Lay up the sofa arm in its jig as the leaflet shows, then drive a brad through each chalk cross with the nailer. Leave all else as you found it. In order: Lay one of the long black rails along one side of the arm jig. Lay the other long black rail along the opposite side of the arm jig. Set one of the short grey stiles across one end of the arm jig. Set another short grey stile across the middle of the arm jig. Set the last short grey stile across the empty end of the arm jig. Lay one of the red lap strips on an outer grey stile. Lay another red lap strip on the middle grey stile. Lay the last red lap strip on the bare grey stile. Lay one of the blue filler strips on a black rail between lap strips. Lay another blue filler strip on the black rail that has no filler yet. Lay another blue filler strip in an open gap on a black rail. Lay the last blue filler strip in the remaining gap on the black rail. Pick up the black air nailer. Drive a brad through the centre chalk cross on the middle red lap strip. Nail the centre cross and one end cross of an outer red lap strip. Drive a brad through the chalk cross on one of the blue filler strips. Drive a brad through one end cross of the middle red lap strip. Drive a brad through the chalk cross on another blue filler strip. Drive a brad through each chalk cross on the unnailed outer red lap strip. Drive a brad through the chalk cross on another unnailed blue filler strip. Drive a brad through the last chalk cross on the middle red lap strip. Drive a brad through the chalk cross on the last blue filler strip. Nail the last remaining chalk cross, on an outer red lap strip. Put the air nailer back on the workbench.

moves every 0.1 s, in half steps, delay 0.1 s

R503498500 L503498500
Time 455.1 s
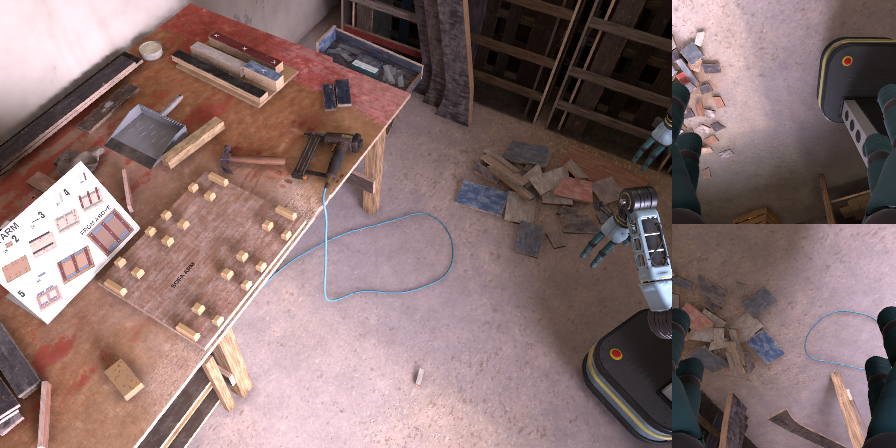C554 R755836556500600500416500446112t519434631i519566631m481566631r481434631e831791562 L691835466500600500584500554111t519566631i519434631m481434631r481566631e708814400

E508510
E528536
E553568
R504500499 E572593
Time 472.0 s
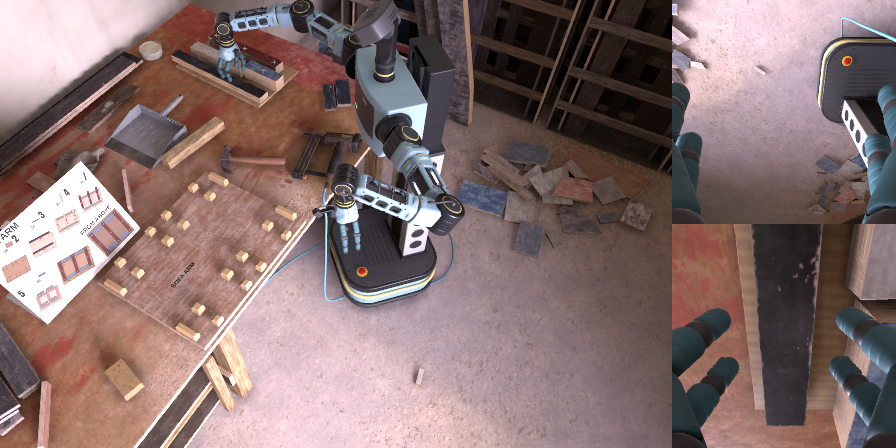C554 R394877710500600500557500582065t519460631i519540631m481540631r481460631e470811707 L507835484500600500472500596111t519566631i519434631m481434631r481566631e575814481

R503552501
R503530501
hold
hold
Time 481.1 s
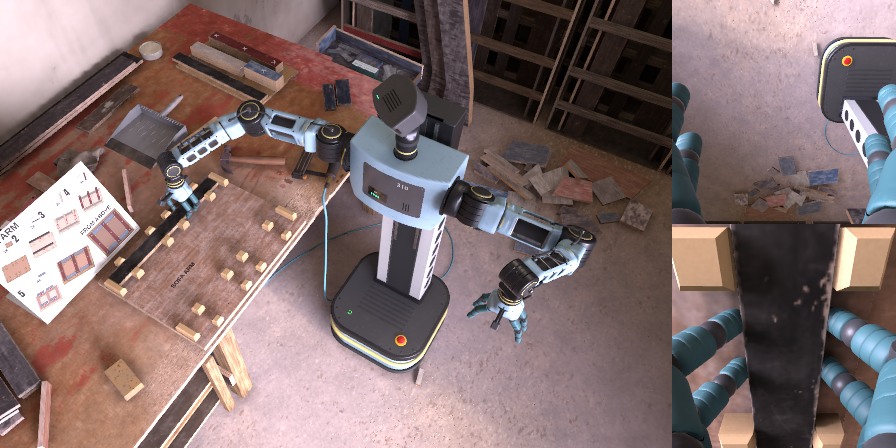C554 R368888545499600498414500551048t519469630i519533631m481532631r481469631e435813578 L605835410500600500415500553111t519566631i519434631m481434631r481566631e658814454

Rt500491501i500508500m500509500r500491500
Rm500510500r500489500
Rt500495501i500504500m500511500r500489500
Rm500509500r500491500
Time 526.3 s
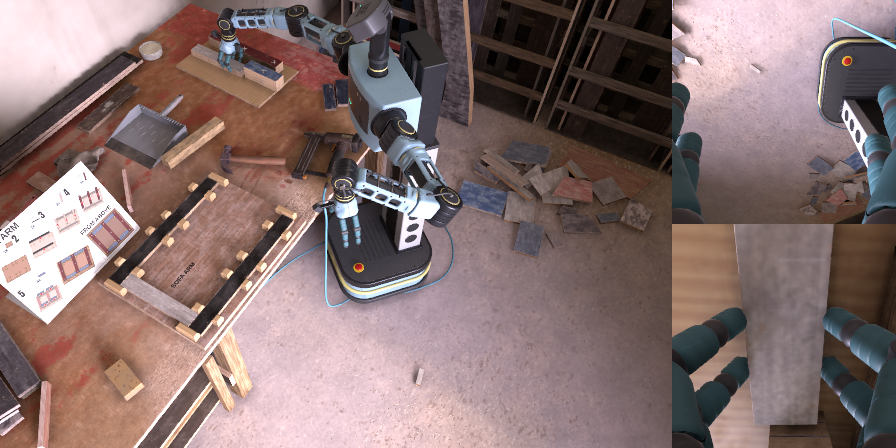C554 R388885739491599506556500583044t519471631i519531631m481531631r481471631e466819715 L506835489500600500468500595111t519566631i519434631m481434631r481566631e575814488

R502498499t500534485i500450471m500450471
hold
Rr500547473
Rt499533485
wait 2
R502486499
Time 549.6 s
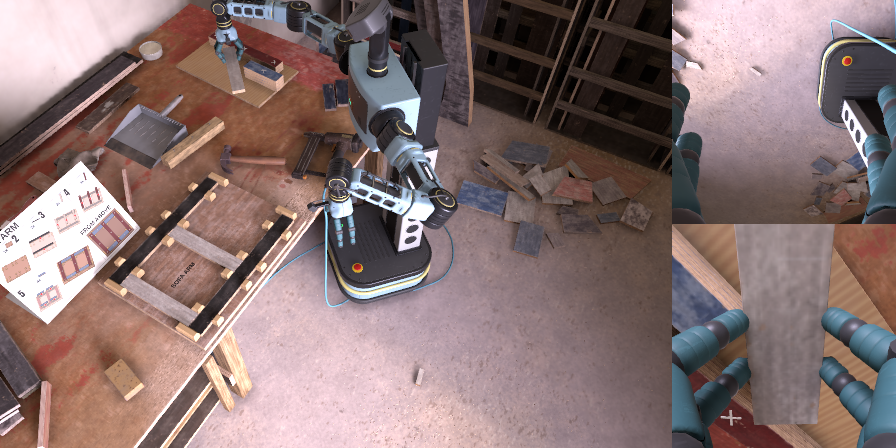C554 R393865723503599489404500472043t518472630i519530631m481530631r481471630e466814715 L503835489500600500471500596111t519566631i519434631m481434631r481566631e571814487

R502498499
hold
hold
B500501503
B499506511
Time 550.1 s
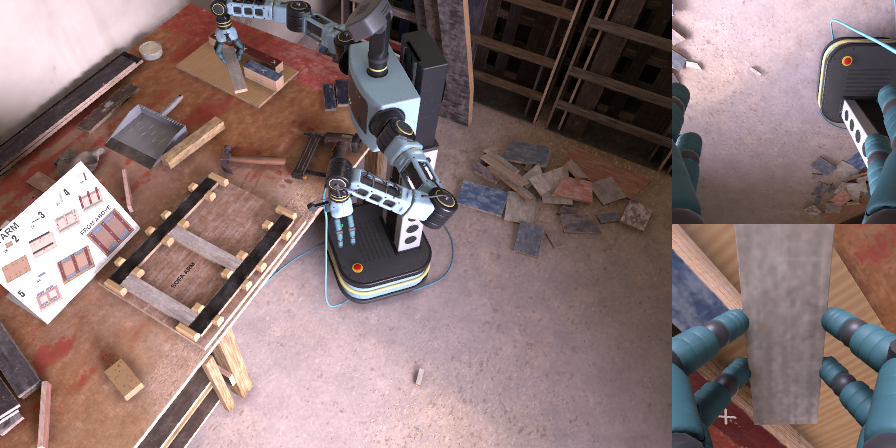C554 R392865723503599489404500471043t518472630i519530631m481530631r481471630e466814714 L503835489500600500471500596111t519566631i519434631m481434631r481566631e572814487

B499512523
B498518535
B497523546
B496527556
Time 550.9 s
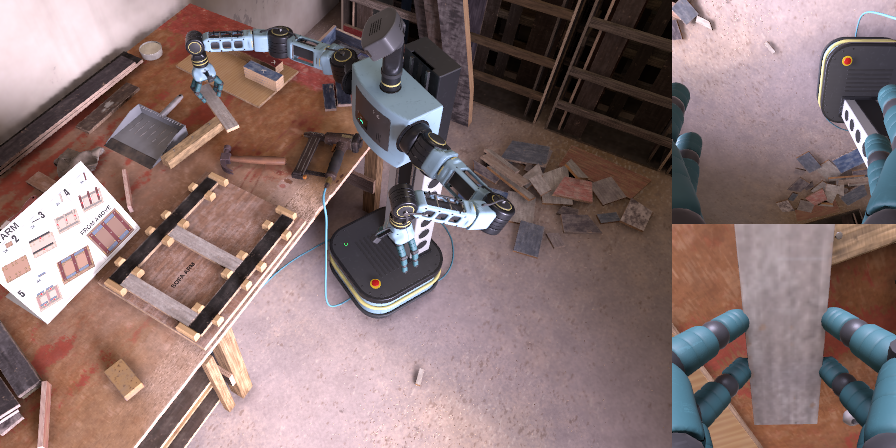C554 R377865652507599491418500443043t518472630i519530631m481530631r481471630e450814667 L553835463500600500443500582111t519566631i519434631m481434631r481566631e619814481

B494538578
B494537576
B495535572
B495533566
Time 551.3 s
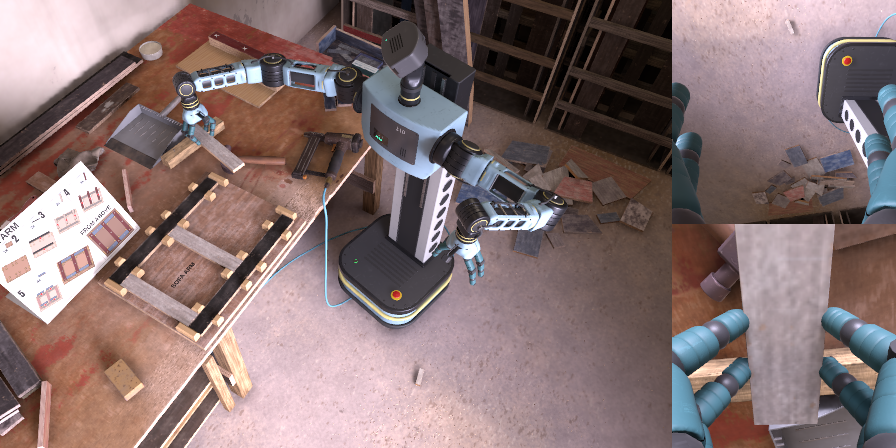C554 R380865598508599493433500426043t518472630i519530631m481530631r481471630e448814629 L595835454500600500426500567111t519566631i519434631m481434631r481566631e655814487

B496529559
B497525550
B498519540
B499514529
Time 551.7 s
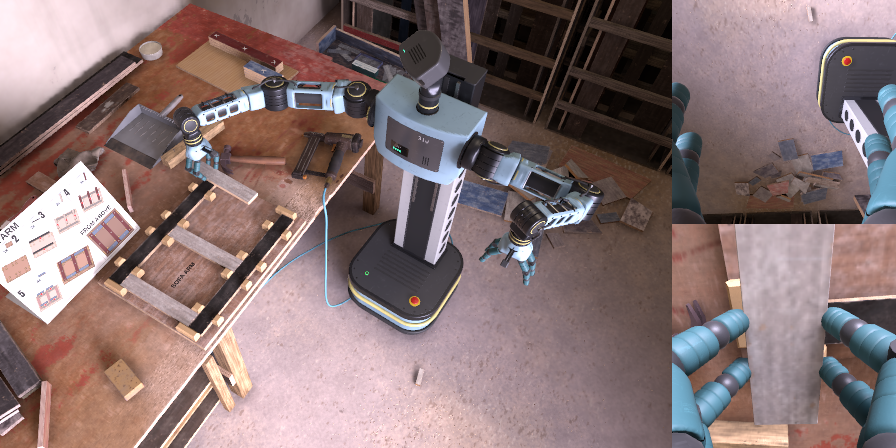C554 R390864562509599494445500417043t518472630i519530631m481530631r481471630e451814603 L624835453500600500416500555111t519566631i519434631m481434631r481566631e678814496

B499508517
hold
hold
hold
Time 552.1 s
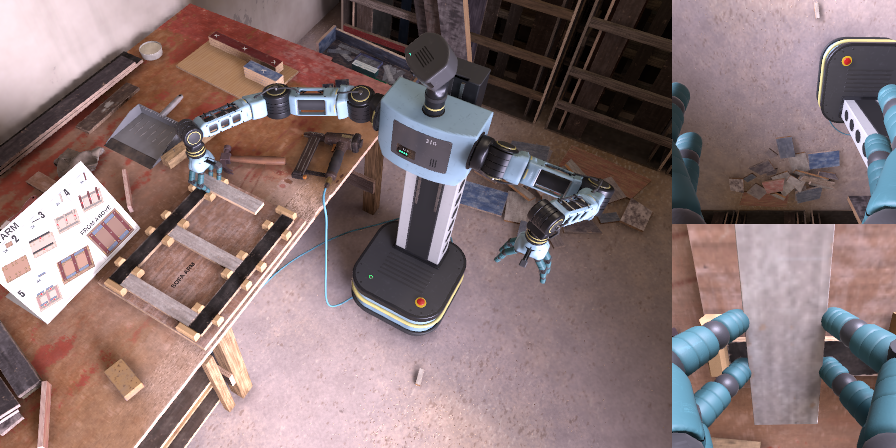C554 R392865556510599494447500415043t518472630i519530631m481530631r481471630e452814598 L630835454500600500415500552111t519566631i519434631m481434631r481566631e682814498

hold
hold
hold
hold
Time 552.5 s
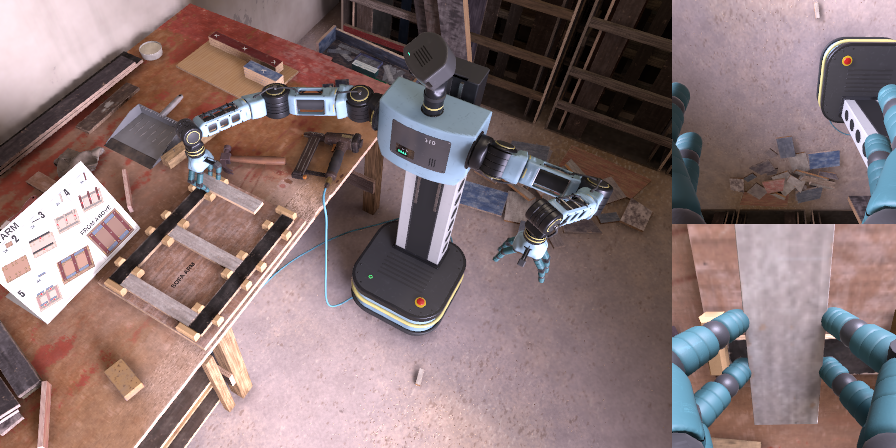C554 R392865556510599494447500415043t518472630i519530631m481530631r481471630e452814599 L629835454500600500415500552111t519566631i519434631m481434631r481566631e682814498

hold
R511506506
R525518508499500497500
R547536516497500497500
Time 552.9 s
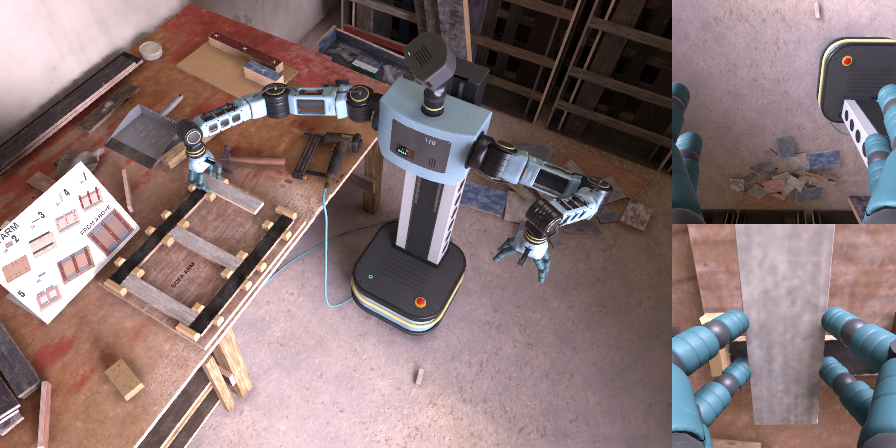C554 R393866557510599494447500415043t518472630i519530631m481530631r481471630e453814601 L629835454500600500415500552111t519566631i519434631m481434631r481566631e682814498

R564552523496500494500
R570558525496498494500t500532487i500450469m500450470
R562558523496498492500
R543554516
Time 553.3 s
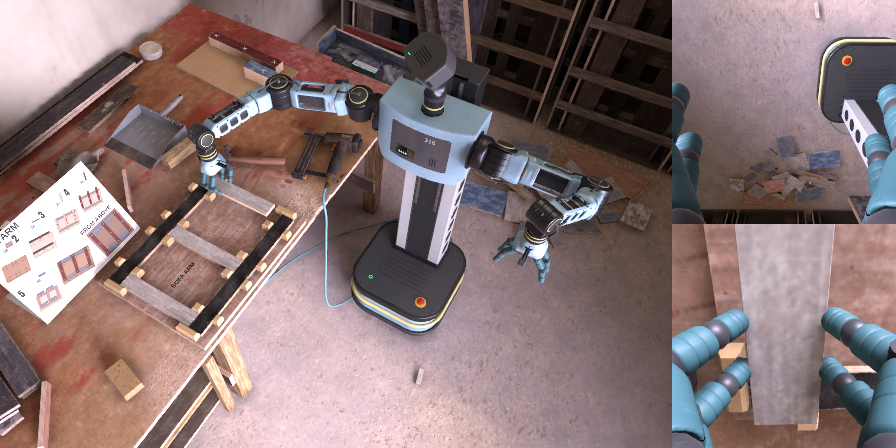C554 R403875560512599492448500415043t518471630i519530631m481530631r481471630e455814612 L629835454500600500415500552111t519566631i519434631m481434631r481566631e682814498

R524550510497500495500
R511544504
R503536503
R498524506
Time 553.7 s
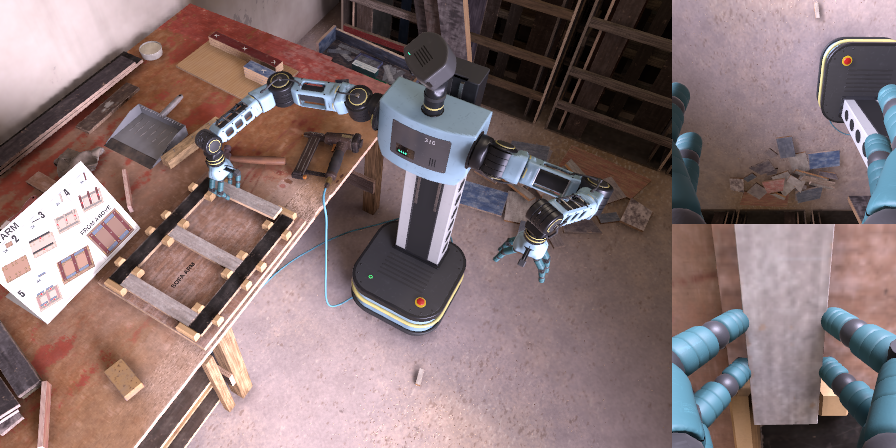C554 R405883561514599491448500415043t518471630i519530631m481530631r481471630e456815614 L629835454500600500415500552111t519566631i519434631m481434631r481566631e682814498

R493514508
R494510506501500503500
R496510505503500505500
R501510503503500505500
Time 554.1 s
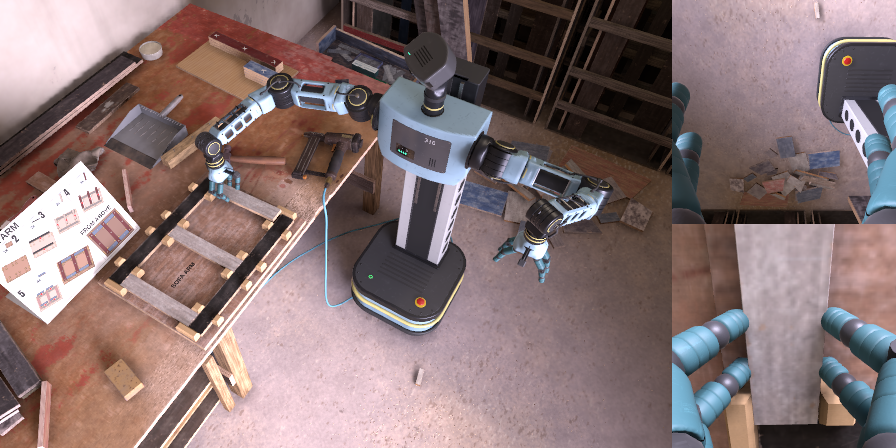C554 R404885562513599492448500415043t518471630i519530631m481530631r481471630e456816613 L629835454500600500415500552111t519566631i519434631m481434631r481566631e682814498

R504510501504500508500t500525492i500459480m500459481r500538483
R504510499t500509498i500485496m500485496r500514496
R504508499t500499500i500501500m500501500r500499500
R504502499t500497500i500503500m500503500r500497500
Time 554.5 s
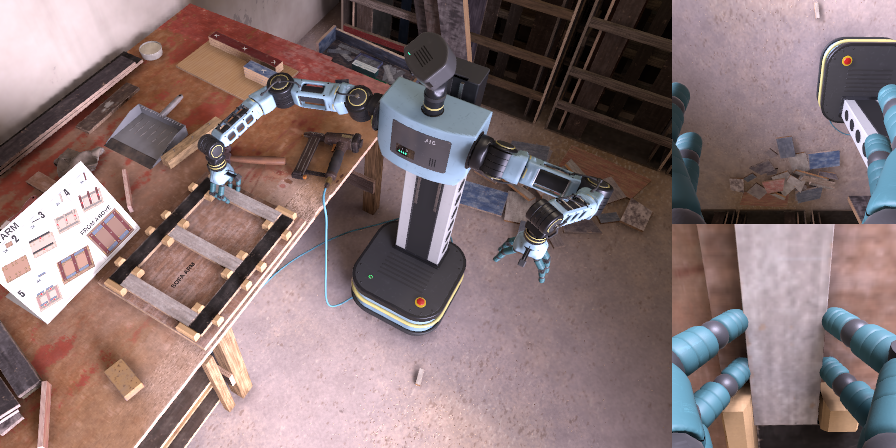C554 R404887561510599494448500415046t518470630i519532631m481532631r481470630e456816614 L629835454500600500415500552111t519566631i519434631m481434631r481566631e682814498

Rt500495500i500504500m500504500r500495500
Rt500491500i500508500m500508500r500490500
Rm500509500r500489500
Rt500495501i500504500m500508500r500489501
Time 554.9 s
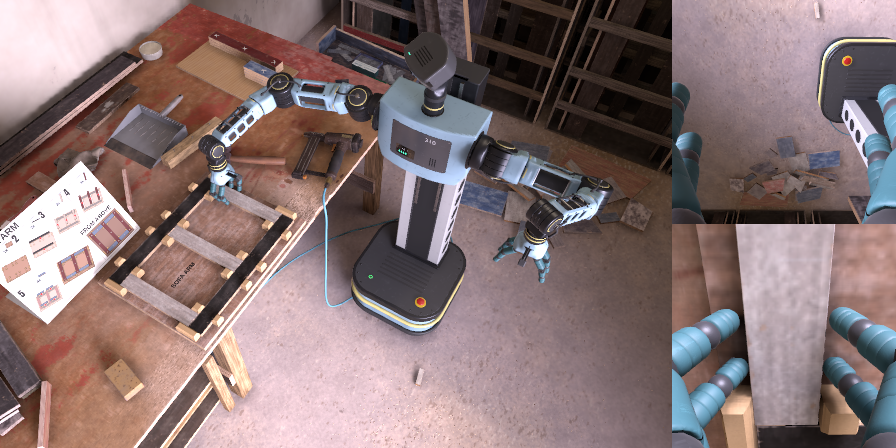C554 R405887561510599494448500415061t518462630i519539631m481538631r481463630e456816614 L629835454500600500415500552111t519566631i519434631m481434631r481566631e682814498

Rr500492501
R502492501m500499500
R501480503501500503500
R501454503504500506500r500499500
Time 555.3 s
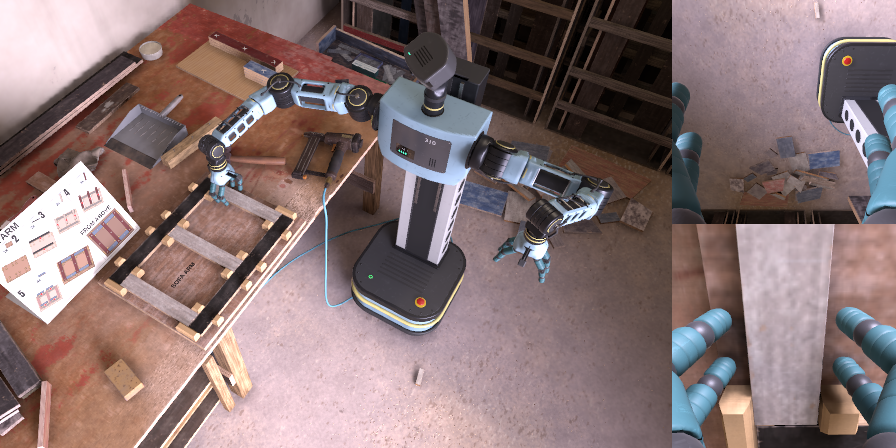C554 R405886561509599494448500415064t518460631i519540631m481541631r481456631e456816614 L629835454500600500415500552111t519566631i519434631m481434631r481566631e682814498

R502420501507500511500r500503500
R500398506508498513500i500501500
R496392513506494513500
R482412536505482510500
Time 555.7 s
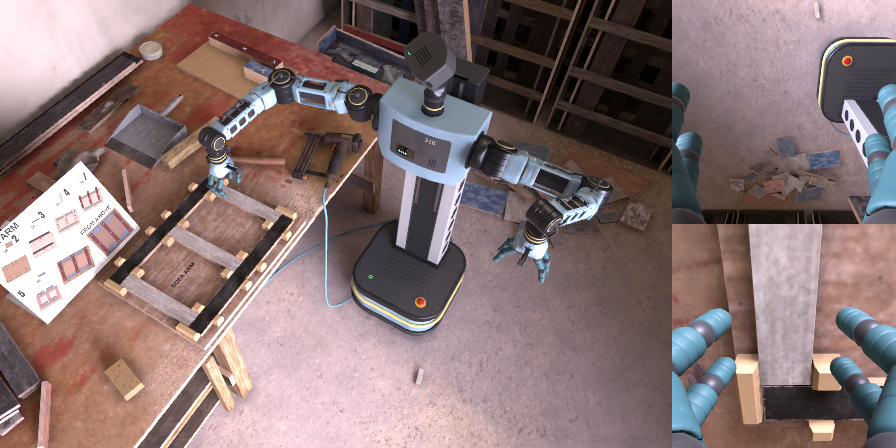C554 R404872562503600498449500414064t518460631i519540631m481540631r481459631e457813617 L629835454500600500415500552111t519566631i519434631m481434631r481566631e682814498

R462442565504464508500
R444470593503450503500
R433488613502440501500
R429496620500436500500
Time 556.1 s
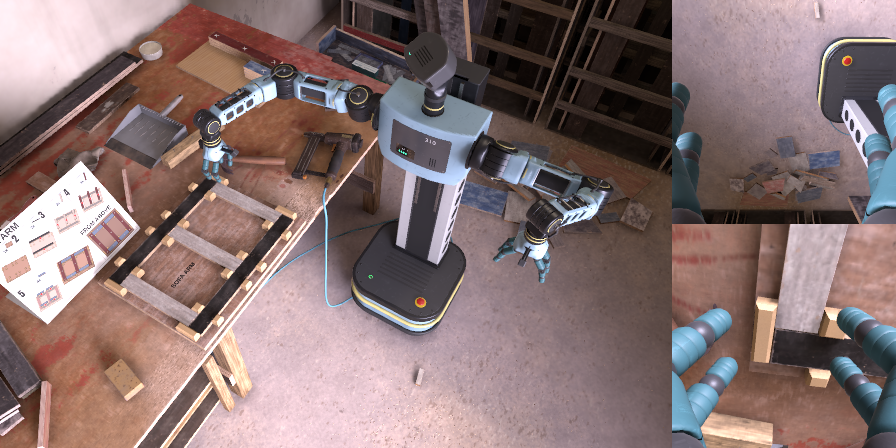C554 R396865575501600500471500404065t518460631i519540631m481540631r481459631e458811620 L629835454500600500415500552111t519566631i519434631m481434631r481566631e682814498

R431498618499436502500
R441500601501444503500
R458500577501458503500
R473500550502472501500
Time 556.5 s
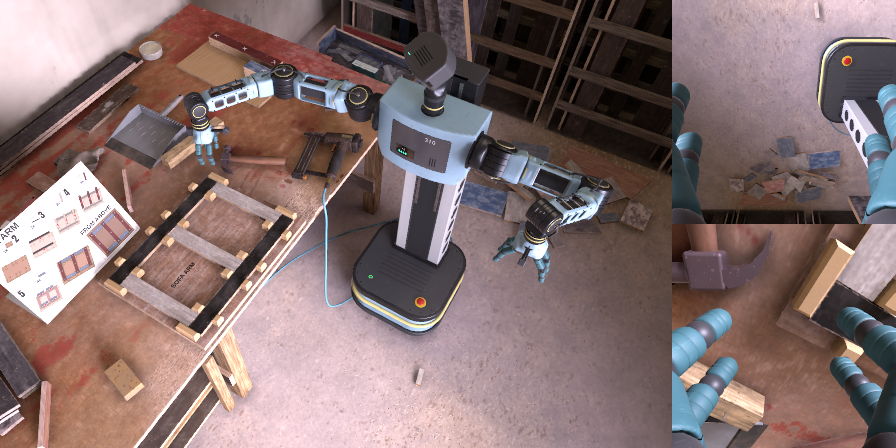C554 R386865591501600499503499400065t518460631i519540631m481540631r481459631e458811619 L629835454500600500415500552111t519566631i519434631m481434631r481566631e682814498

hold
hold
hold
hold
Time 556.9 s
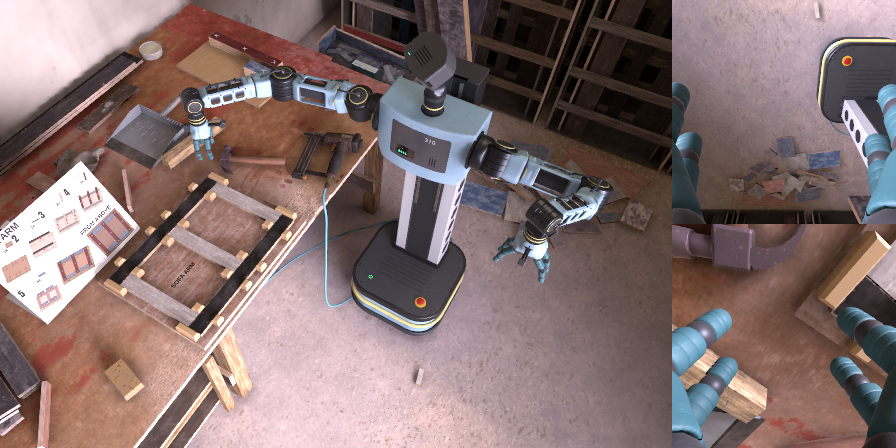C554 R384865595501600500509500400065t518460631i519540631m481540631r481459631e457812617 L629835454500600500415500552111t519566631i519434631m481434631r481566631e682814498

hold
B500498497
B500494489
B500488476
B500481463
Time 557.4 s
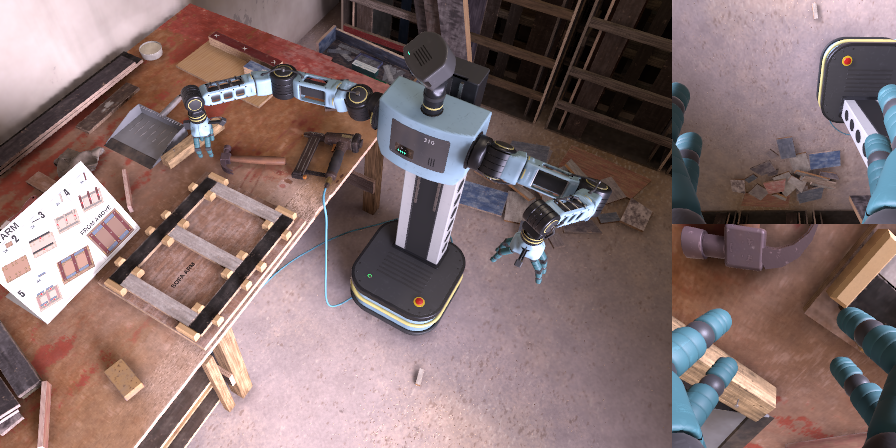C554 R384864602500600500506500400065t518460631i519540631m481540631r481459631e457812623 L624836453500600500417500555111t519566631i519434631m481434631r481566631e677814495

B500475452
B499470443
B499466435
B499462429
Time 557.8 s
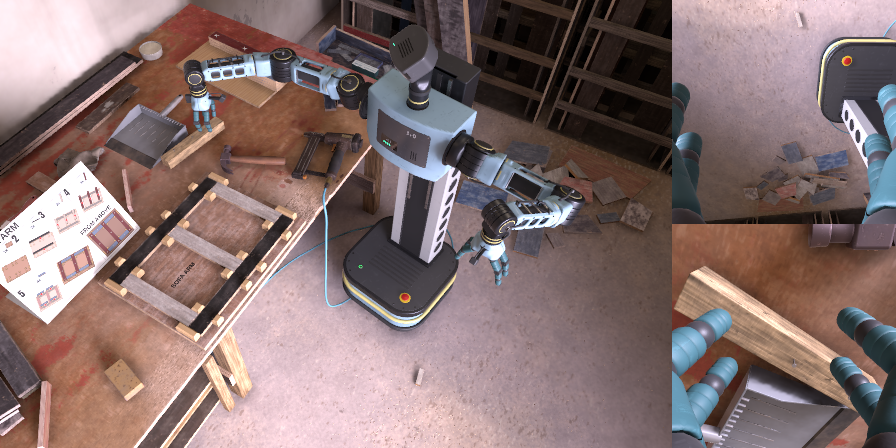C554 R380865642501600500489500401065t518460631i519540631m481540631r481459631e456812650 L592835455500600500427500568111t519566631i519434631m481434631r481566631e652814487

B499461425
B498460424
B498460424
B498461426
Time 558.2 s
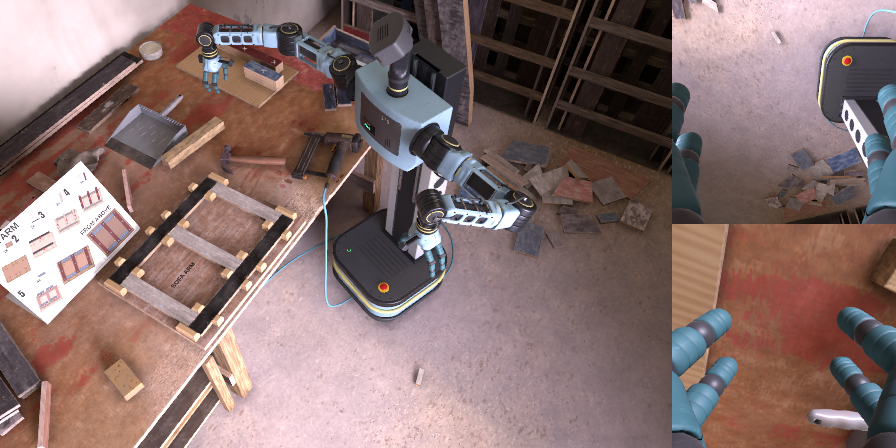C554 R386865696501600500467500406065t518460631i519540631m481540631r481459631e462812687 L550835466500600500444500583111t519566631i519434631m481434631r481566631e617814484

B499464431
B499468438
B499473446
B499478456
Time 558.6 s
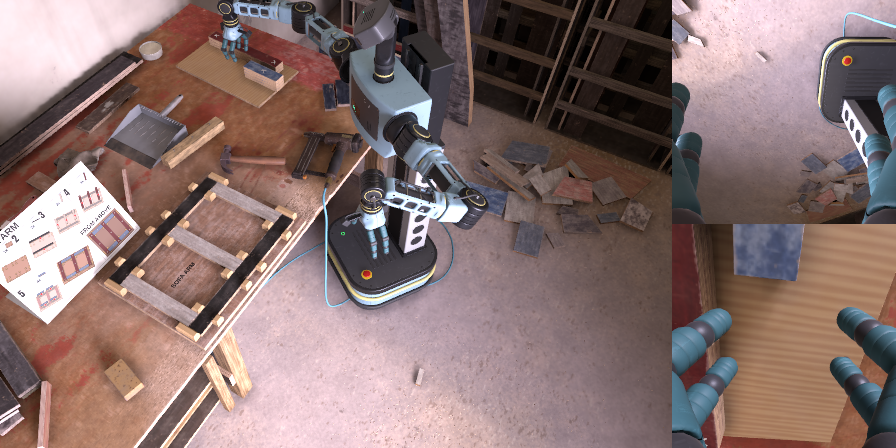C554 R401866739501600499449500414065t518460631i519540631m481540631r481459631e474812715 L518835482500600500461500592111t519566631i519434631m481434631r481566631e587814487

B500483468
B500489481
hold
hold
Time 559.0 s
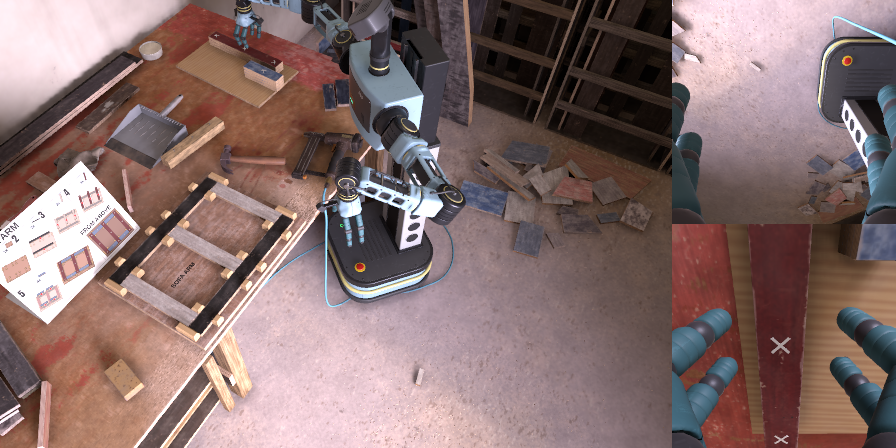C554 R409866754500600499444499417065t518460631i519540631m481540631r481459631e480812725 L508835490500600500468500595111t519566631i519434631m481434631r481566631e577814489

hold
hold
hold
hold
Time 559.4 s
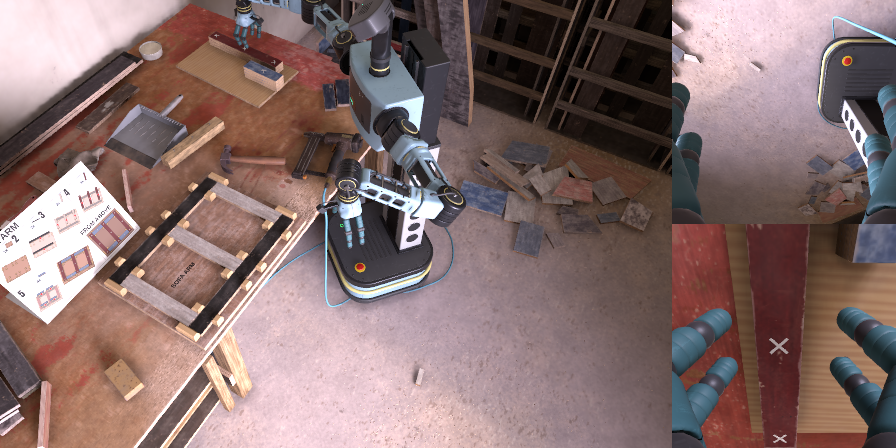C554 R409865753500600499444500417065t518460631i519540631m481540631r481459631e479812724 L509835489500600500467500595111t519566631i519434631m481434631r481566631e577814489

hold
hold
R504498499
R504506499
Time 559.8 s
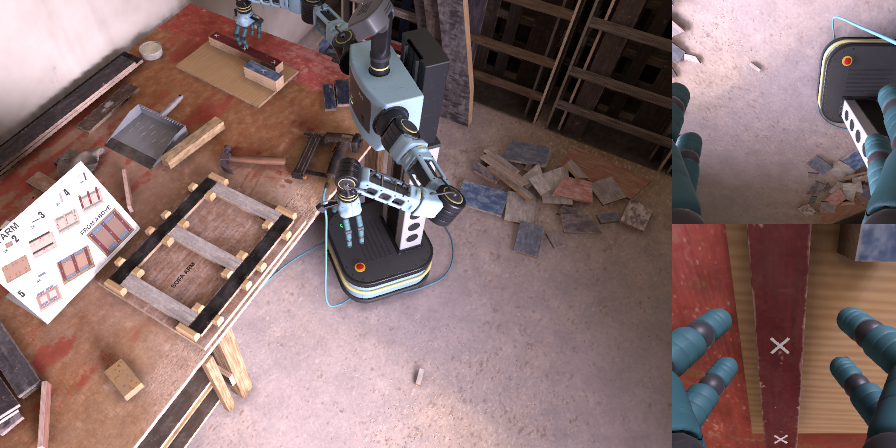C554 R409865753500600499444500417065t518460631i519540631m481540631r481459631e479812724 L509835489500600500467500595111t519566631i519434631m481434631r481566631e577814489

R506520500
R509542501500502500500
R511560500
R511568500
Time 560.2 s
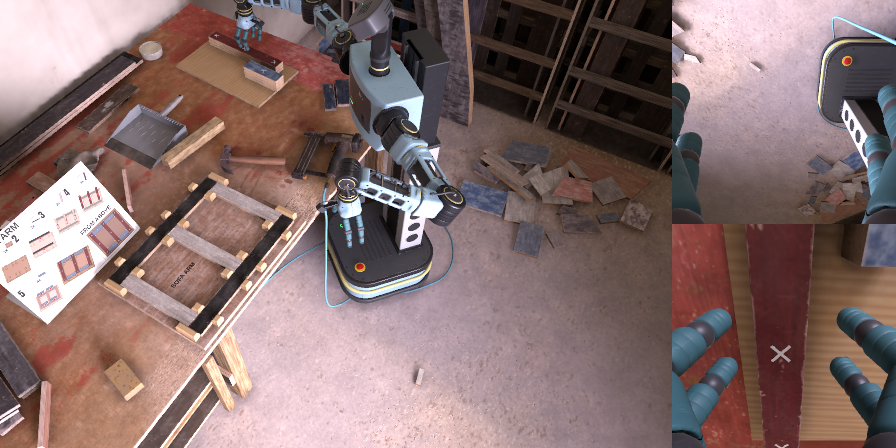C554 R409871753501600499443500418065t518460631i519540631m481540631r481459631e480812725 L509835489500600500467500595111t519566631i519434631m481434631r481566631e577814489

R509566501
R506554500
R504540499
R502522499
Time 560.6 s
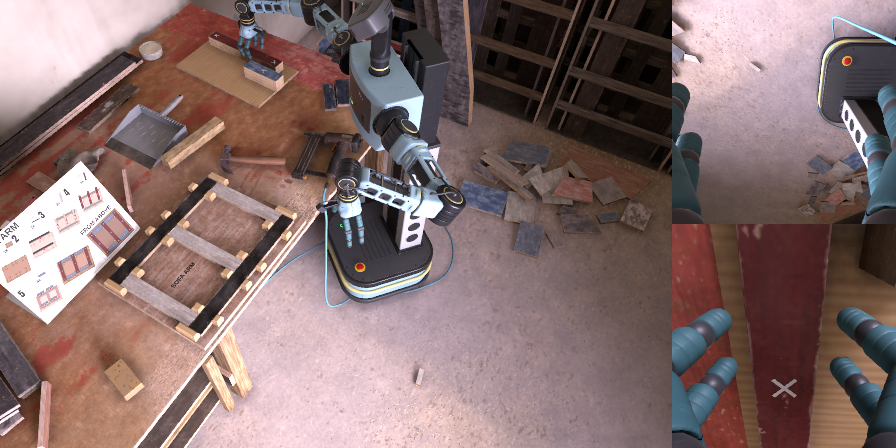C554 R410881753501600499443500418065t518460631i519540631m481540631r481459631e480814725 L509835489500600500467500595111t519566631i519434631m481434631r481566631e577814489

hold
hold
R502500499t500506500i500494500m500494500r500506500
Rt500512500i500488500m500488500r500512500
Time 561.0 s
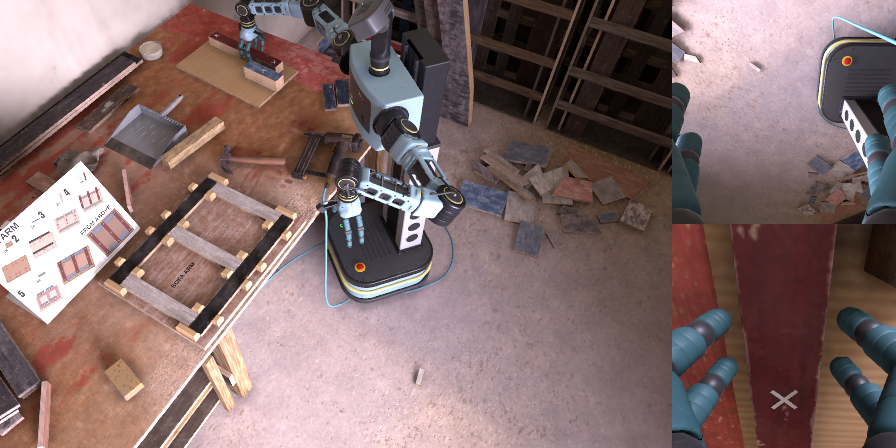C554 R410882753501600499443500418063t518461631i519540631m481539631r481460631e480814725 L509835489500600500467500595111t519566631i519434631m481434631r481566631e577814489

R502500499t500512500i500488500m500488500r500512500
Rt500507500i500489500m500489500r500512500
Rt500499500i500501500m500501500r500501500
Rt500514496i500479494m500479495r500520494
Rt500528489i500459482m500460483r500540482
Rt500538482i500448469m500448469r500552469
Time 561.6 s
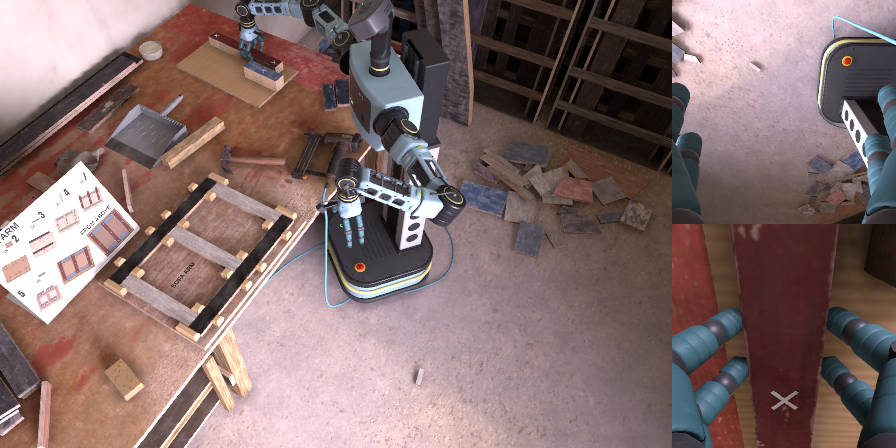C554 R410882753500600499443500418045t518470631i519531631m481531631r481470631e480814725 L509835489500600500467500595111t519566631i519434631m481434631r481566631e577814489

Rt500536483r500550470
Rt500535484i500448469
Rr500549471
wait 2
R502486499
R502470499
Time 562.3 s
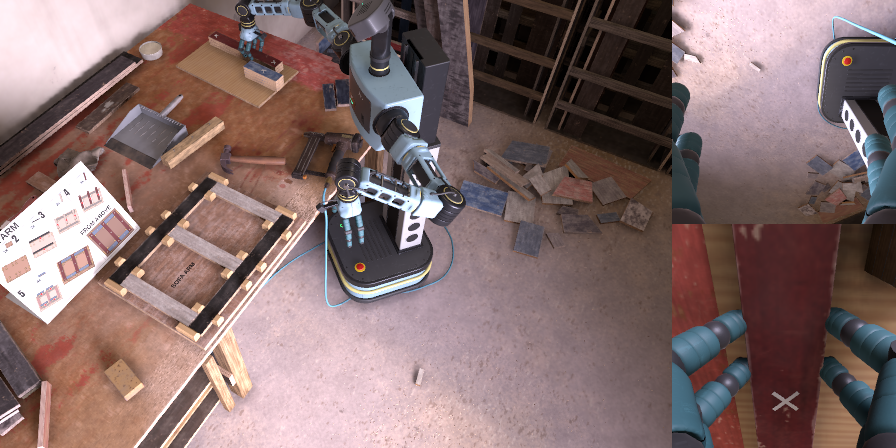C554 R410882753500600499443500418043t518472630i519531631m481530631r481471631e480814725 L509835489500600500467500595111t519566631i519434631m481434631r481566631e577814489

R502442499
R503420497501502502500
R503412486501506502500
R501422470500514500500
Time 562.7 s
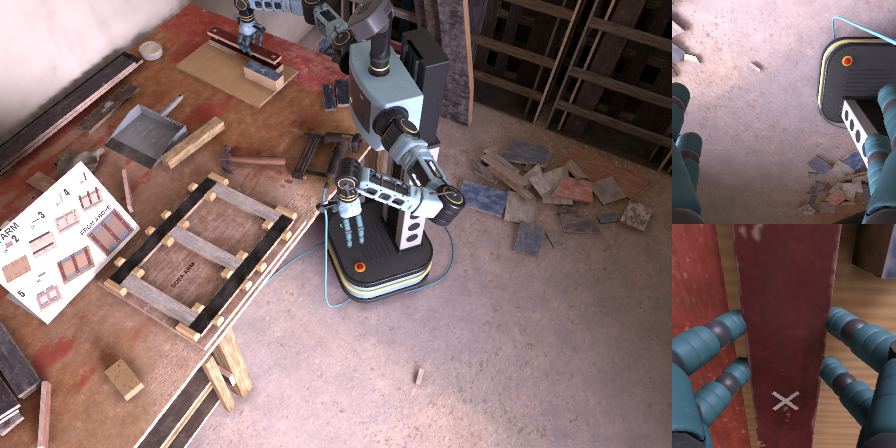C554 R410872752500600500442500418043t518472630i519531631m481530631r481471631e482812726 L509835489500600500467500595111t519566631i519434631m481434631r481566631e577814489

R498446439500530500500
R495470408500544500500
R493486383500556500500
R495492369500562500500
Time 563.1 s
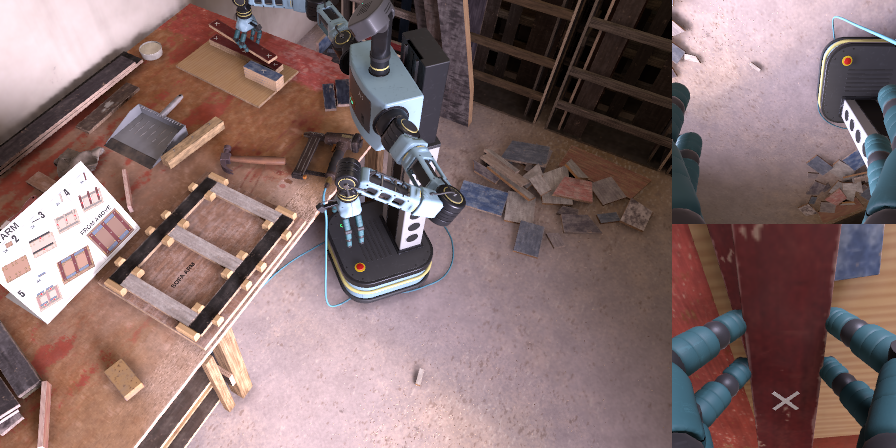C554 R409865740500600500426500432043t518472630i519531631m481530631r481472631e484810727 L509835489500600500467500595111t519566631i519434631m481434631r481566631e577814489

R494496361500566500500
R496498360498566501500
R495500369498562501500
R495500382498556501500
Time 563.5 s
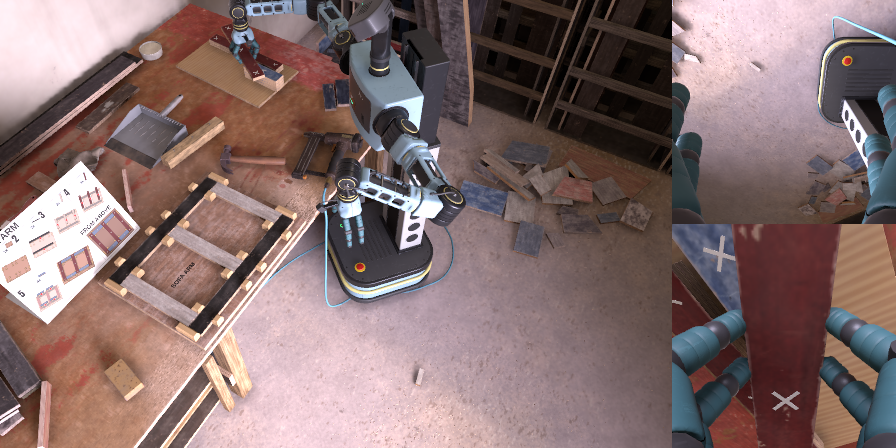C554 R408865718500600501407500463043t518472630i519531631m481530631r481472631e484810727 L509835489500600500467500595111t519566631i519434631m481434631r481566631e577814489

R496498407498544501500
R498498434498532501500
R501498463
hold
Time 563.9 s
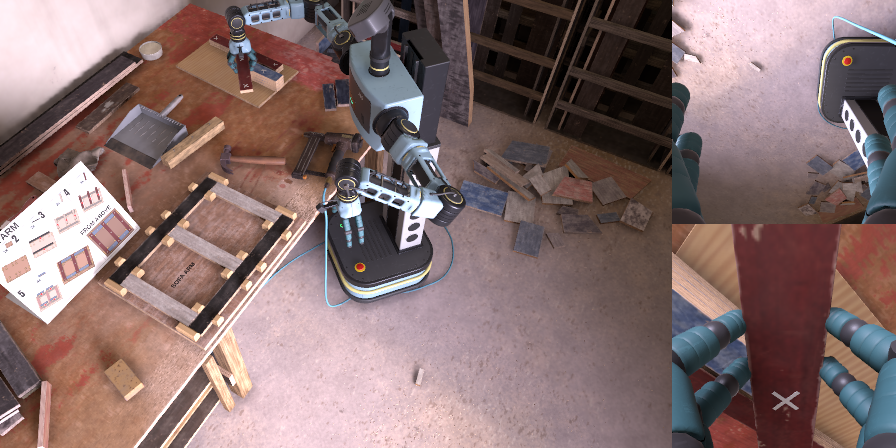C554 R407865706500600500401500483043t518472630i519531631m481530631r481472631e481811725 L509835489500600500467500595111t519566631i519434631m481434631r481566631e577814489

hold
hold
hold
B500503503
B501511510
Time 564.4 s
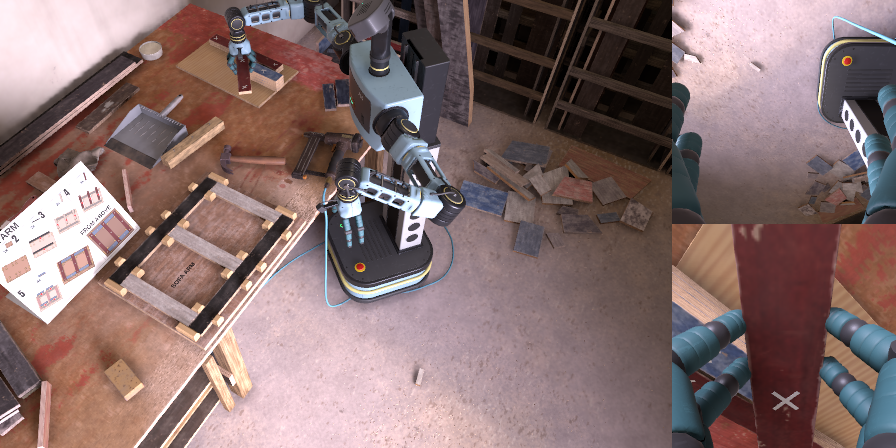C554 R407865705500600500401500484043t518472630i519531631m481530631r481472631e481811725 L509835489500600500467500595111t519566631i519434631m481434631r481566631e578814489

R503496497t501534485m500448468 B502523521
B503536532
B503547542
B503555549
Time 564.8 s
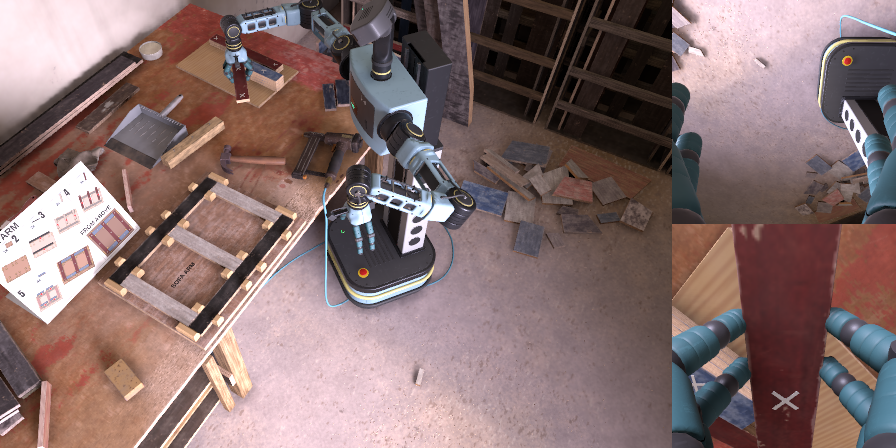C554 R403865684500600499403500477043t519472630i519531631m481530631r481471631e475811705 L521835476500600500460500592111t519566631i519434631m481434631r481566631e593814478

B503560555
B503563558
B503563558
B503561556
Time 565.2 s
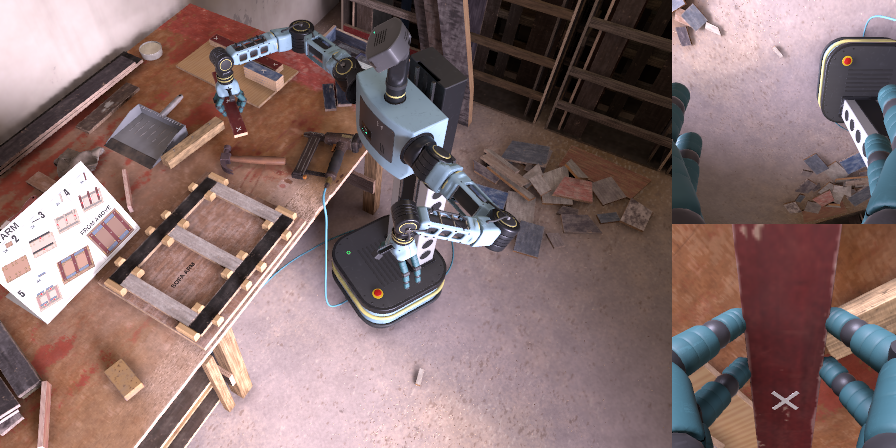C554 R402865633500600500408500461043t519472630i519531631m481530631r481471631e469811665 L553835447500600500446500584111t519566631i519434631m481434631r481566631e623814462

B503557552
B503550546
B502541537
B502530527
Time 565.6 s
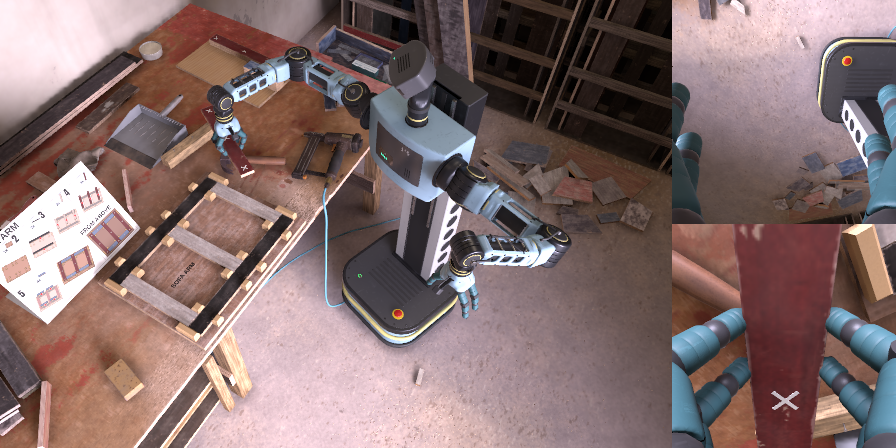C554 R409864588500600500415500448043t519472630i519531631m481530631r481471631e469811633 L585836427500600501434499575111t519566631i519434631m481434631r481566631e650814454

B501518516
B502506508
B507500508
R498502504 B518499517
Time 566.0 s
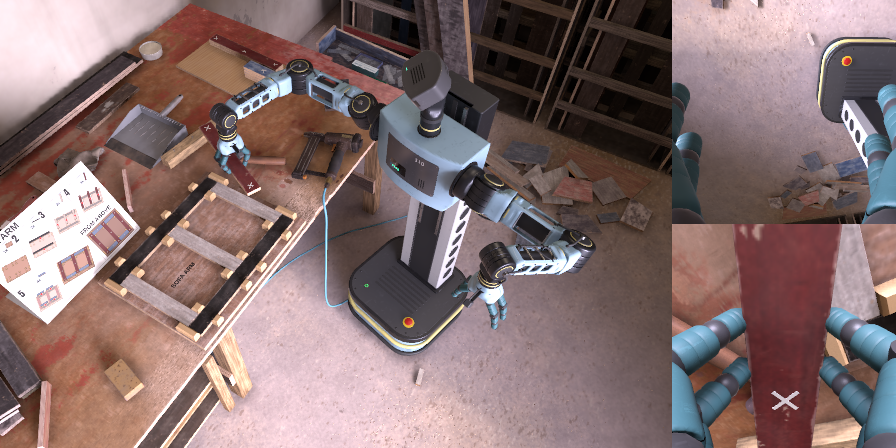C554 R411864575500600500417500444043t519472630i519531631m481530631r481471631e468811624 L595835423500600500430500572111t519566631i519434631m481434631r481566631e656814452

B530500529
B540502540
B547503548
B553503554
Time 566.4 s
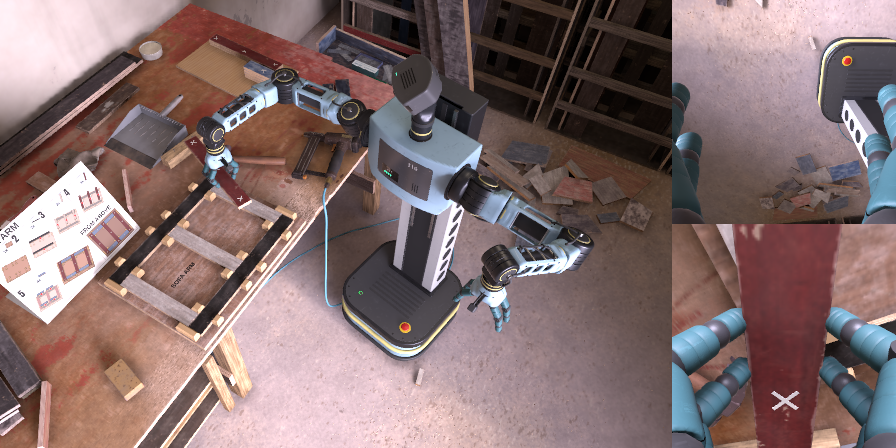C554 R400865550500600499423500436043t519472630i519531631m481530631r481471631e450811600 L597835416500600500424500565111t519566631i519434631m481434631r481566631e656814450

B556503557
B557503558
B555503556
B552503553
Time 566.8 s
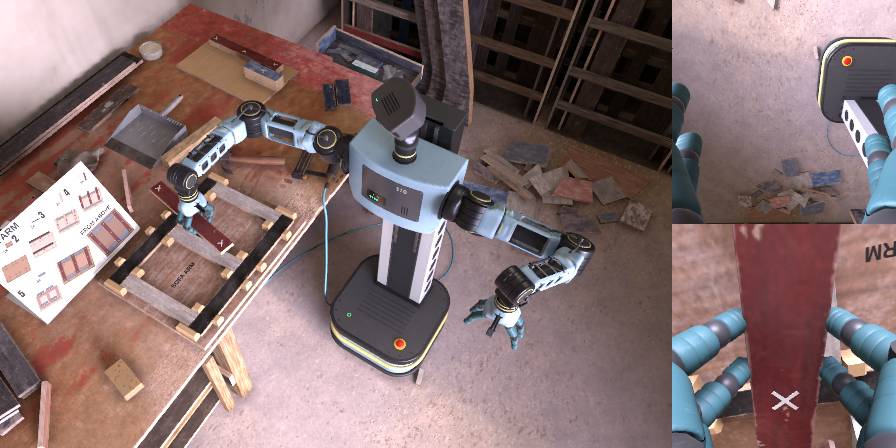C554 R386865501500600500435500424043t519472630i519531631m481530631r481471631e427811559 L604835402500600500414500551111t519566631i519434631m481434631r481566631e656814447

B546502547
B538502539
B528501529
B517500518
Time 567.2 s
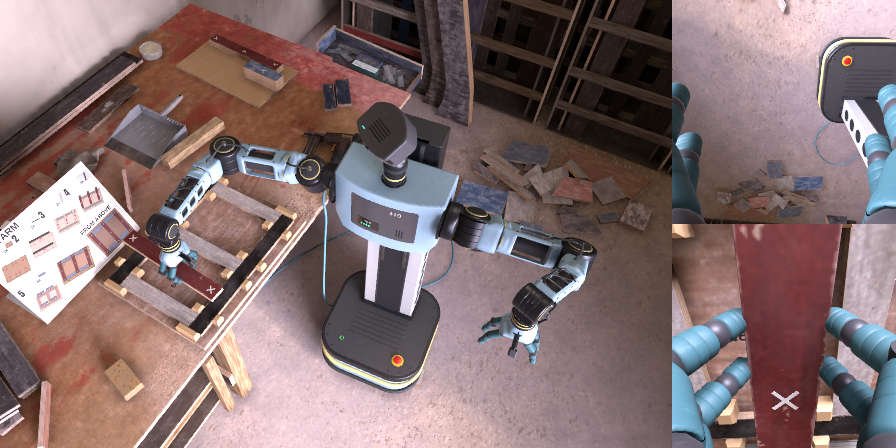C554 R383865462500600500446500416043t519472630i519531631m481530631r481471631e417811529 L611835393500600500408500539111t519566631i519434631m481434631r481566631e657814445

hold
hold
hold
hold
